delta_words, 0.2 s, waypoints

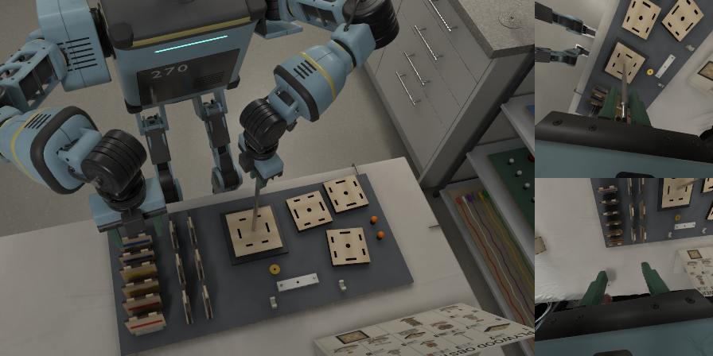R -177 797 375, 2 100 -8, 93 1 37, 60. L 41 940 591, 0 100 1, 52 1 -85, 21. Base. Camera 1250, 6 84 53, 100 -7 0

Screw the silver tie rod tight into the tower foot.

R left 1 L right 2 up 1 near 1 ccw 7 B500500500
